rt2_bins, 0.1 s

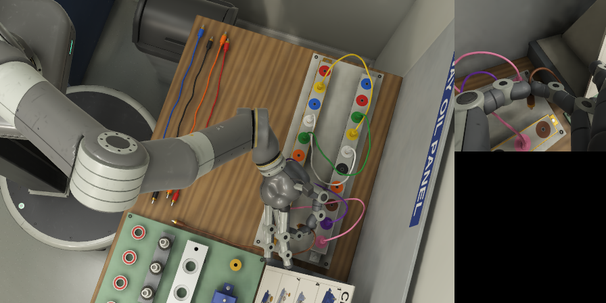R 715 -222 110, 55 -63 -55, -68 -72 14, 0, tips 0 -12 158, 30 94 177, 0 8 163, -30 107 171. Base. Camera 543 -364 1408, -2 23 -97, 99 10 0

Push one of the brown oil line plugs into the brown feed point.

0 128 128 128 128 128 128 255 128 128 128 128 128 128 128 128 128 128 128 128 128 128 128
